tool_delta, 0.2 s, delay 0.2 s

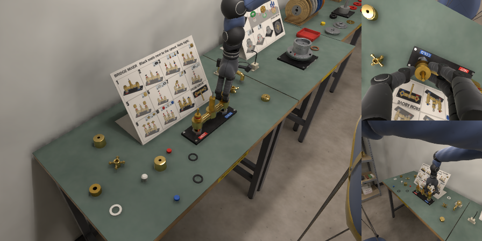R 183 734 939, -1 100 0, -41 -1 -91, 27, tips 0 -25 177, 15 24 178, -15 25 178. Camera 844, 0 69 73, 100 0 0

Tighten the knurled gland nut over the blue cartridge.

R502501499500500589484t500516494i500489496m500488496
